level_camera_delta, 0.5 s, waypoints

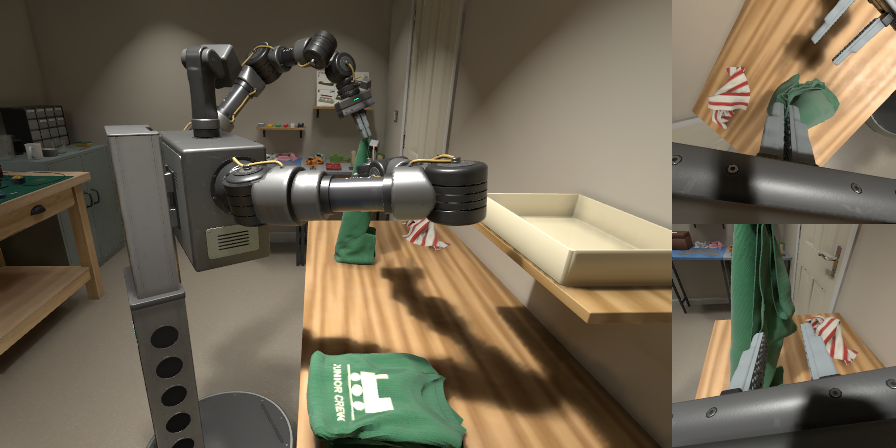R 124 244 1088, 14 21 97, 96 -27 -8, 36. L 97 128 1183, 42 90 -9, -85 35 -40, 4. Base. Camera 566, 1 34 94, 100 -2 0

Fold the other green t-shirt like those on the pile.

R505500540499500500500 L500501500500501500498 B500500500
